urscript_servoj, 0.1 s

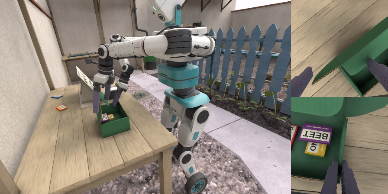R joints 100 27 -128 120 -133 63 -70, 469 -122 73, 50 -1 -87, -2 -100 0, 9. L joints 100 33 -100 90 -87 68 -154, 565 108 202, 25 -19 -95, -52 -85 3, 128. Torso joints 380. Base. Camera 615 808 510, -35 -85 -40, -91 41 -8
servoj([1.7504, 0.4794, -2.2294, 2.0961, -2.3228, 1.1072, -1.2148]) # right
rq_move(237) # right
servoj([1.7494, 0.5731, -1.7512, 1.5660, -1.5261, 1.1926, -2.6912]) # left
rq_move(0) # left
set_torso([0.380])
set_base([0.000, 0.000, 0.0000])

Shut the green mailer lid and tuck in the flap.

servoj([1.7518, 0.4805, -2.2300, 2.0999, -2.3252, 1.1043, -1.2187]) # right
rq_move(243) # right
servoj([1.7638, 0.4789, -1.7693, 1.4598, -1.5013, 1.2834, -2.6284]) # left
rq_move(38) # left
set_base([0.000, 0.000, 0.0001])
